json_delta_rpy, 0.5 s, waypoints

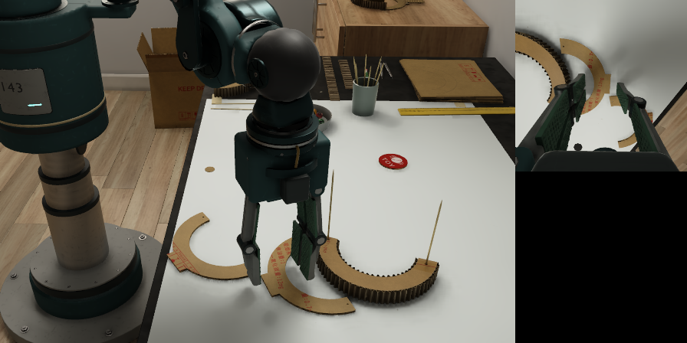R 723 609 42, 0 0 -100, 38 -93 0, 64. Camera 1329 596 589, -84 -2 -54, -3 100 0

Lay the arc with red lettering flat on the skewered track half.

{"arm": {"position": {"x": 1.5, "y": 0.3, "z": -22.7}}}
